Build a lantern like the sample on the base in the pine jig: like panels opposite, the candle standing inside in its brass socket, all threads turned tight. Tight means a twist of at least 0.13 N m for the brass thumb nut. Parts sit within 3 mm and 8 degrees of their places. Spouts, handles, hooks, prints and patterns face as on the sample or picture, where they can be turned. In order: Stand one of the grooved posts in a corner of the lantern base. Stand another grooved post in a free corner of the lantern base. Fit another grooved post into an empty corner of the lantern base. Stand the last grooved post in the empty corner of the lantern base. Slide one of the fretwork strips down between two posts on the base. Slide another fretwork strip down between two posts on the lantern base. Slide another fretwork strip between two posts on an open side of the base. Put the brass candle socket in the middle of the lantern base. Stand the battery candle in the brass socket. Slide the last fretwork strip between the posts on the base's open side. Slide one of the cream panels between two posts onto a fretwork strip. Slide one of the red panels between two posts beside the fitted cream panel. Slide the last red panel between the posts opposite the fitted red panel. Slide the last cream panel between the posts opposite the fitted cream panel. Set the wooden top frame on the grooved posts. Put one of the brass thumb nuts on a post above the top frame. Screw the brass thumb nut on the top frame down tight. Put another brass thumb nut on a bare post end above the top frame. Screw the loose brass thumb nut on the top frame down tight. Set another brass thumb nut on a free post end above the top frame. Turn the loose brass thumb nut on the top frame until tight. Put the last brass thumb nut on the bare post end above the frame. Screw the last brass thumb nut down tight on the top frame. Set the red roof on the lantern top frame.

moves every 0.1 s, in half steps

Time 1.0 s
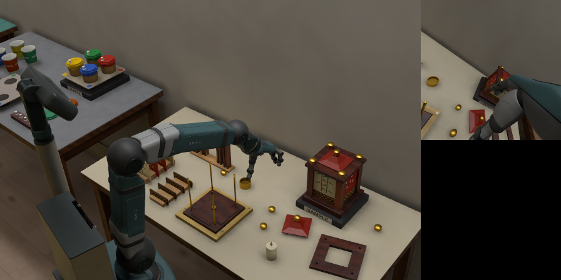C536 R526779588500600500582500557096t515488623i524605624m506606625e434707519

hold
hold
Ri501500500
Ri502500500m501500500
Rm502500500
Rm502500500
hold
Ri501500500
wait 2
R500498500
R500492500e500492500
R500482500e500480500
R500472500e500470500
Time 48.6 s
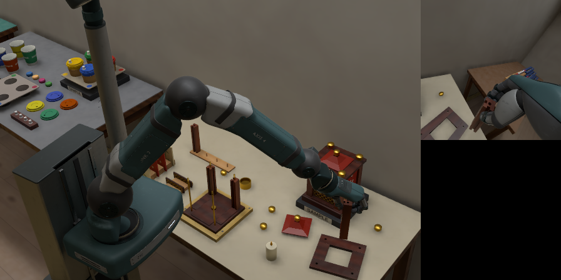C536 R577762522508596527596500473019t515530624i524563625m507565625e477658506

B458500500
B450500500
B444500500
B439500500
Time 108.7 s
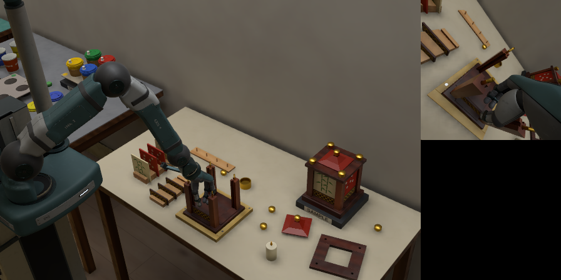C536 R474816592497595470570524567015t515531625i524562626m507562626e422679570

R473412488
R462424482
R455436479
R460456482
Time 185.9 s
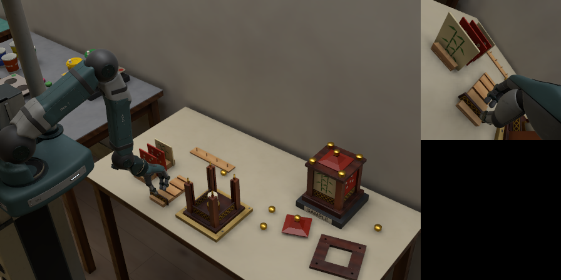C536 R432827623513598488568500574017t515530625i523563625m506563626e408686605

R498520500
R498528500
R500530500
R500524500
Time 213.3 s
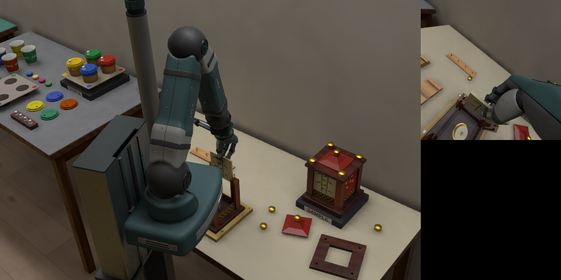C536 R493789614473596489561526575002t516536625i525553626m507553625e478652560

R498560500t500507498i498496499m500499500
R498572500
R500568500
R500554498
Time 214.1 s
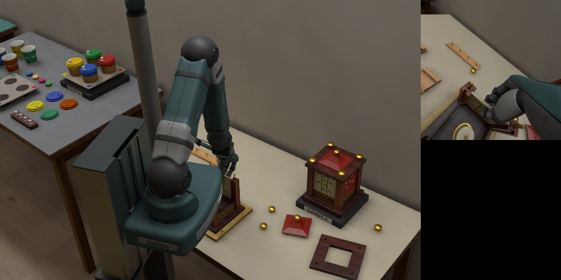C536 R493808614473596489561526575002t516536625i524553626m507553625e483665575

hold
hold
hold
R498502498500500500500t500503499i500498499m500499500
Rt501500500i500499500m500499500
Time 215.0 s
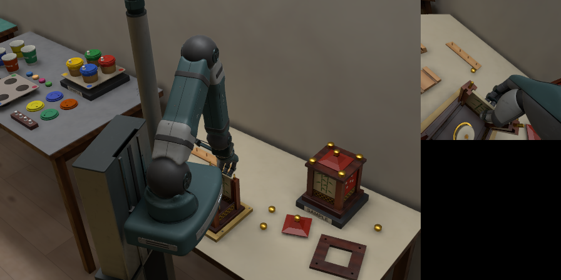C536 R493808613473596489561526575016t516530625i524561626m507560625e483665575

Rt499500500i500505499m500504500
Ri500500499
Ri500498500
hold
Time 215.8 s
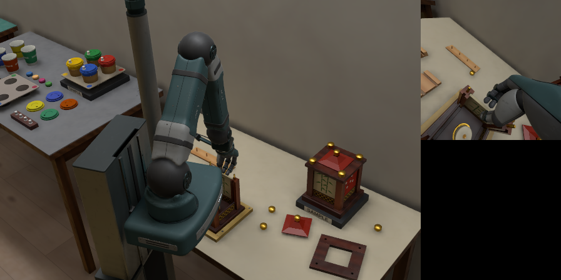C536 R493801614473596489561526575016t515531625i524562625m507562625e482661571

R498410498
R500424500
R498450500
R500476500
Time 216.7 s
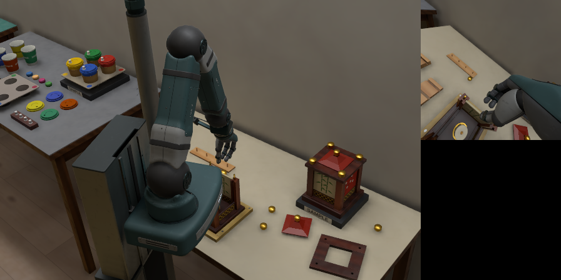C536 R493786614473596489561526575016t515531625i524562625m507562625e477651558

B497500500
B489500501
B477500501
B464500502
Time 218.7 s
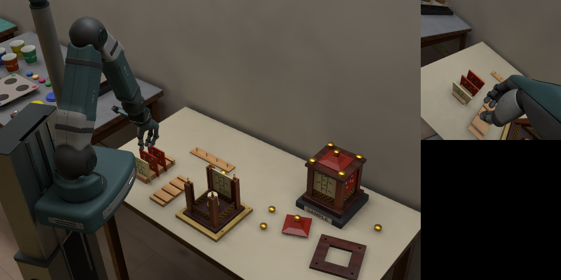C536 R423786639473596489559526577016t515531625i524562625m507562625e409651583

R500508516504502499500i500501500m500501500
R505520537510504499500
R506532559516506498500
R505540576520506499500t500500499
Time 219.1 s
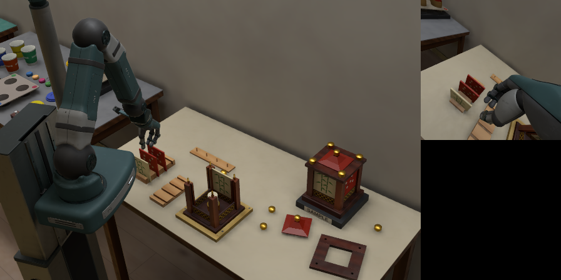C536 R424789644473596494561522577017t515531625i524563625m507563625e410655589

R505544579522508499500
R507544580524508499500
R509544580526508500500t500499500
R507544578524508501500
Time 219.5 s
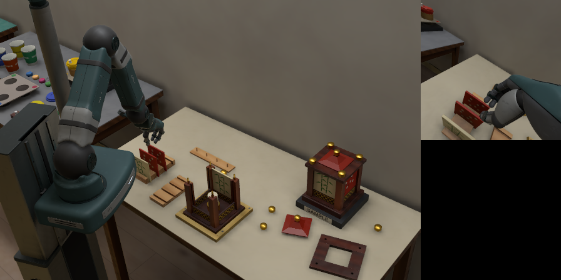C536 R425798661474596510565509576017t515531624i524563626m507563625e413666601

R505544563520506501500
R504542543514504500500
R503534523510502501500
R501524508504502501500
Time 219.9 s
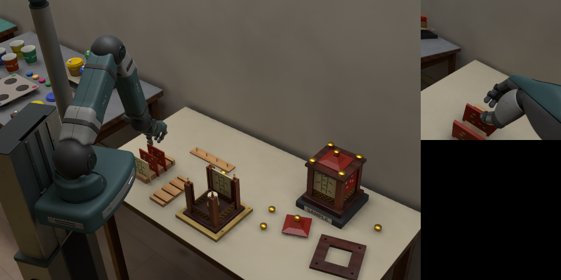C536 R426808674474594523567500574018t515531624i524563626m507563625e414677610

R500512500
R500504498
hold
R502500500
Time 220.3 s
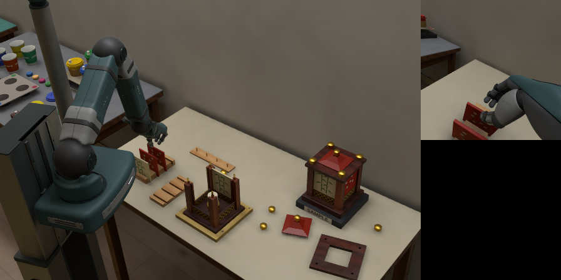C536 R426810674474594524568500574018t515530624i524563626m507563625e414679611

hold
R500500500
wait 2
R500512500
R500526500
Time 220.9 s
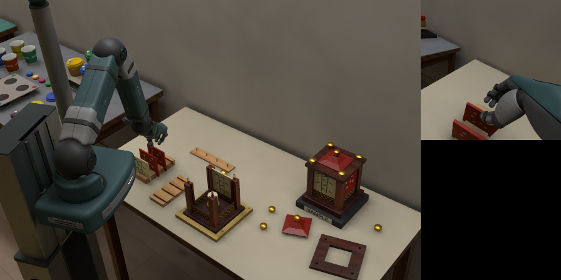C536 R426811674474594524568500574018t515530624i524563626m507563625e415679611

R500540500
R500548500
R500540500
R500524498
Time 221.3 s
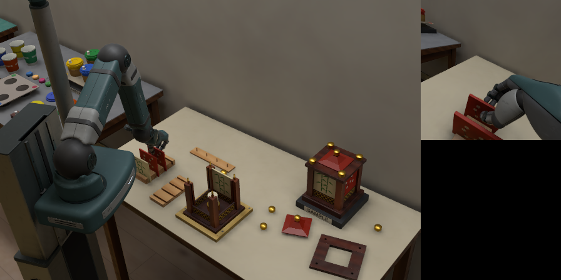C536 R426820675474594524568500574018t515530624i524563626m507563625e416687615

R500510498
hold
hold
Rt500504500i500494500m500495500
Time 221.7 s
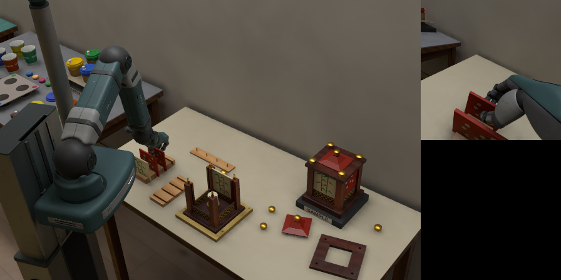C536 R426821674474594524568500574017t515531624i524563626m507563625e416688615

hold
Rt500504500i500494500m500495500
Rt500504500i500494500m500494500
Rt500504500i500494500m500495500
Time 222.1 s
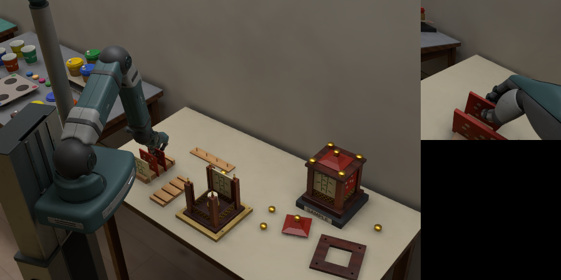C536 R426821674474594524568500574005t515536624i524555626m507556626e416688615

Rt500504500i499494500m500494500
Rt500501499i499498499m499499499
Rt500504498i499498498m499499498
hold
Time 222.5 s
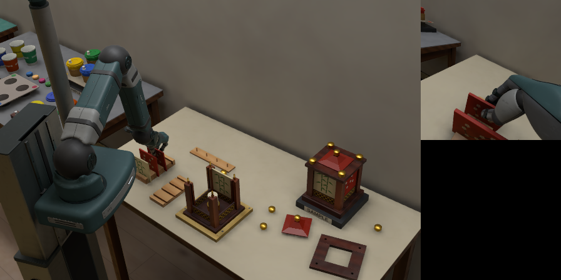C536 R426821674474594524568500574003t515535624i524553626m506554625e416688615

Rt501506499i500498499m500497500
hold
hold
hold
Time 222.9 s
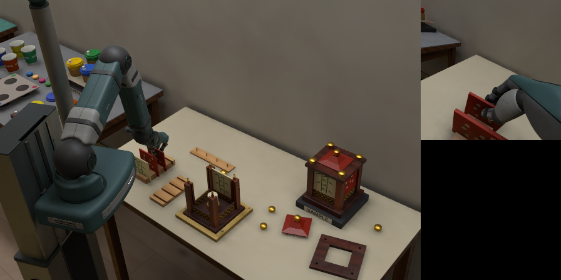C536 R426821674474594524568500574002t515536625i524553626m506553626e416688615

R500482500
R500464500
R501452504
R502448512
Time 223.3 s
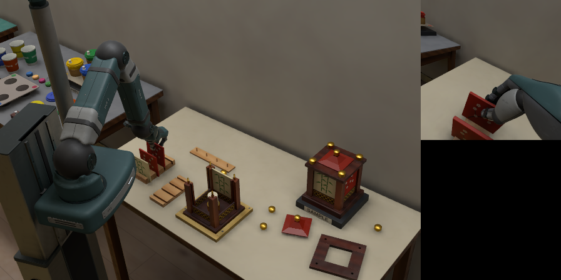C536 R427813675474594524568500574002t515536625i524553626m506554626e415683613

R509456538500498500500
R512470554
R513484552
R509490538
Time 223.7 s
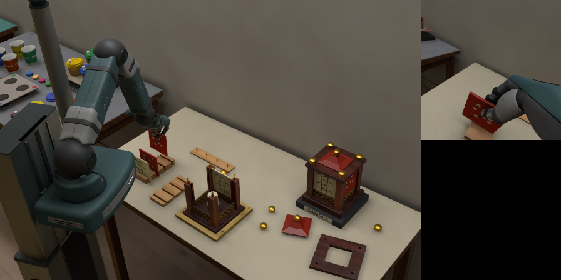C536 R429808685474594523567500574002t515536625i524553626m506554626e414680612

R505494519
hold
R500500500
hold
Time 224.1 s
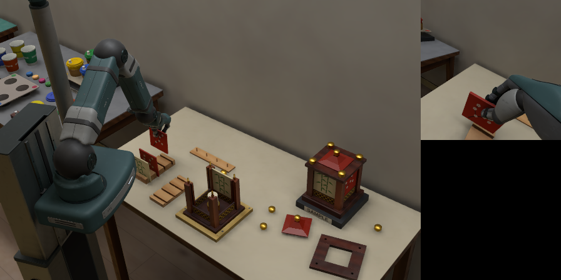C536 R430807687474594523567500574002t515536625i524553626m506554626e414681612

B500500499
B500500490
B500500472
R502498498 B500500454
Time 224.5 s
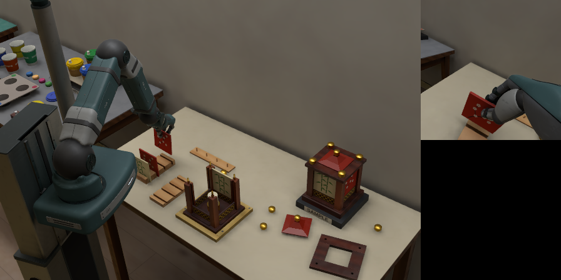C536 R437807684475594525571500571002t515536625i524553626m506554626e417681611

R504498499 B500500442
B500500440
B500500446
B500500461
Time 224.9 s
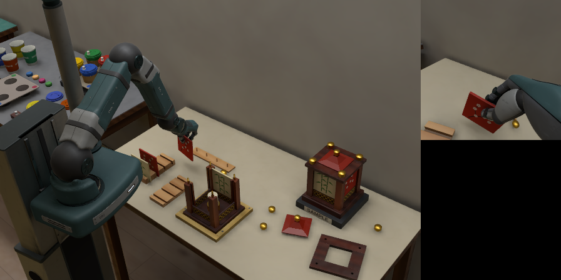C536 R457807673479594528581500559002t515536625i524553626m506554626e427681603

B500500480
R498500500 B496500495
B486500501
R496500501 B473500501
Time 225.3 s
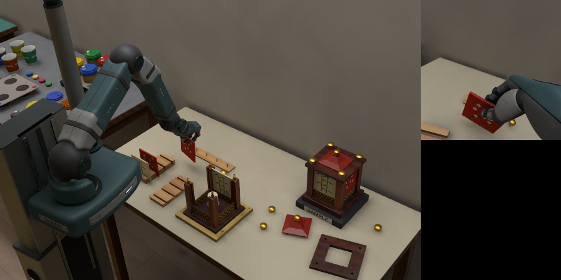C536 R460807672480594529583500556002t515536625i524553626m506554626e427681603

B461500500
B451500500
B443500500
B437500500
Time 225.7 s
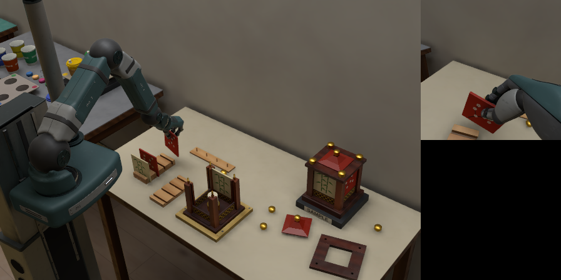C536 R440807684480594529583500556002t515536625i524553626m506554626e410681613

R500498500 B434500500
B435500500
B438500499
B444500499
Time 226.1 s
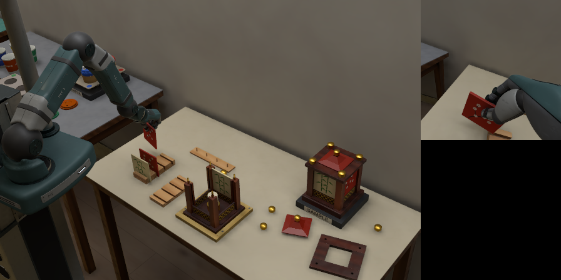C536 R417807699480594529583500556002t515536625i524553626m506554626e387681628

B452500500
Rt500504499m500497498 B463500500
B475500500
B487500500
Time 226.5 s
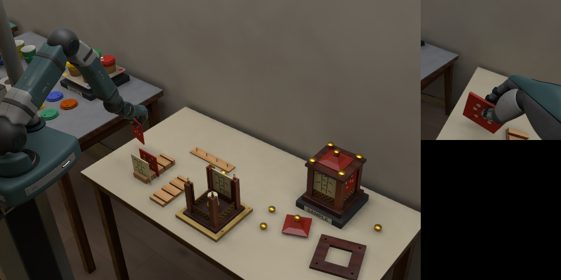C536 R405807706480594529583500556002t515536625i524553626m507553626e373681637

hold
hold
hold
hold
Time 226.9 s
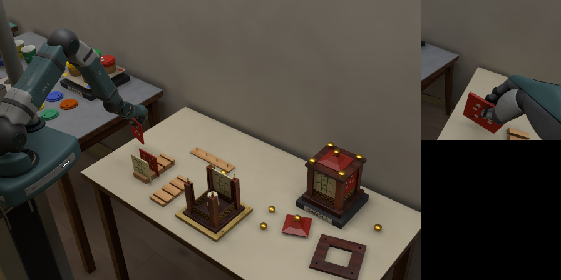C536 R405807706480594529583500556002t515536625i524553626m507553625e373681637

R517492482500506502500
R540486461499514504500
R561478444499520506500
R573474432497524508500
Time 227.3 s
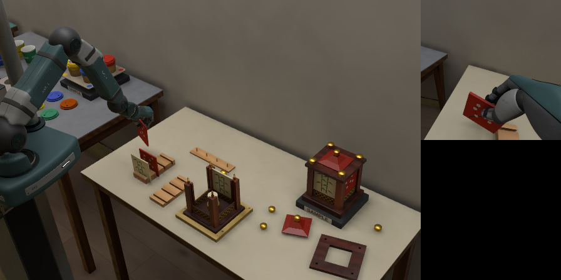C536 R414804698480593531588503547002t515536625i524553626m507553625e376678633

R577470426497526508500
R580470425497528508500
R578472420499528508500
R578472420499528508500
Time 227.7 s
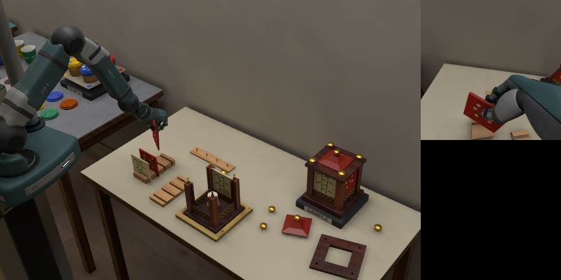C536 R430798682481592533596509528002t515536625i524553626m507553625e382672623

R576470420499528508500
R577470418499528508500
R575470416499528508500
R573472416499528508500
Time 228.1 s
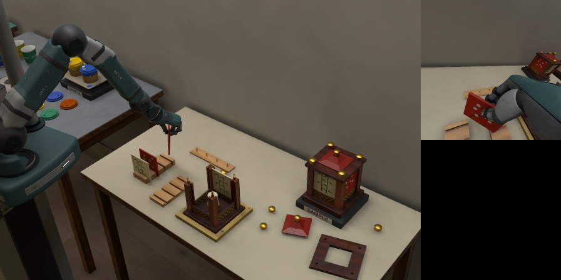C536 R445792665483592537599515507002t515536625i524553626m507553625e386668613

R573472414499528508500
R571472413499528508500
R569470413499528508500
R568470411501528508500
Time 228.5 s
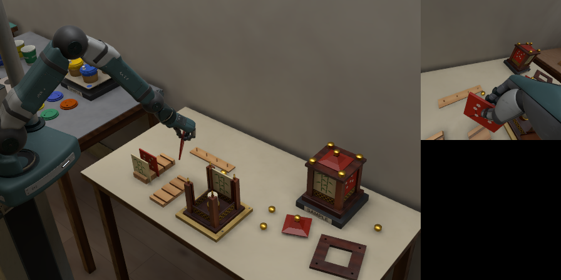C536 R458786650485591539597521489002t515536625i524553626m507553625e389665603

R566470409501528508500
R564470408501528508500
R564470408501528506500
R562472408501526506500
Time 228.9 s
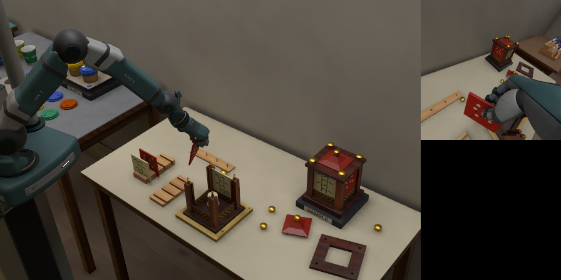C536 R473779629489589544591527468002t515536625i524553626m507553625e392664594

R560472406501526508500
R558472405501526508500
R556472405501526506500
R555472403503526507500
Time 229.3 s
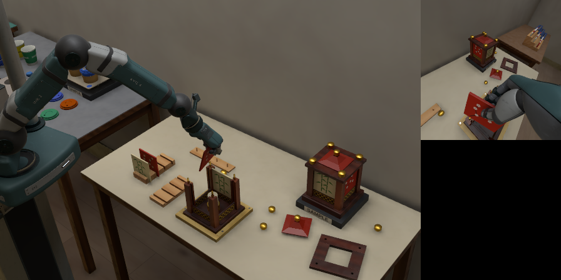C536 R484774613492588546582532453002t515536625i524553626m507553625e395664586

R555472403503526507500
R552478405503526507500
R545500414501522506500
R536524431501516504500
